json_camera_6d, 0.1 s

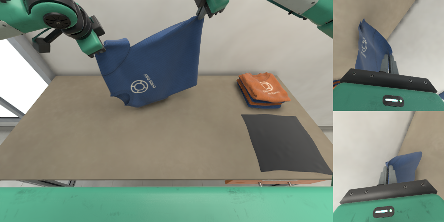R 123 -350 483, -6 -7 100, 46 88 9, 4. L -219 -211 443, -6 -6 100, -46 -88 -8, 4. Base. Head 0 52. Camera 1407, 0 -61 -79
{"right": {"position": [0.123, -0.350, 0.483], "rotation": [0.887, -0.462, 0.024, 0.458, 0.885, 0.087], "gripper": 0.004}, "left": {"position": [-0.219, -0.211, 0.443], "rotation": [-0.886, 0.464, -0.027, -0.460, -0.884, -0.082], "gripper": 0.004}, "base": [0.000, 0.000, 0.000], "head": [-0.001, 0.907]}

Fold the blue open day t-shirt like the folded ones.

{"right": {"position": [0.140, -0.341, 0.490], "rotation": [0.908, -0.418, 0.023, 0.415, 0.907, 0.067], "gripper": 0.006}, "left": {"position": [-0.206, -0.218, 0.445], "rotation": [-0.906, 0.423, -0.021, -0.421, -0.905, -0.060], "gripper": 0.006}, "base": [0.000, 0.000, 0.000], "head": [-0.001, 0.907]}
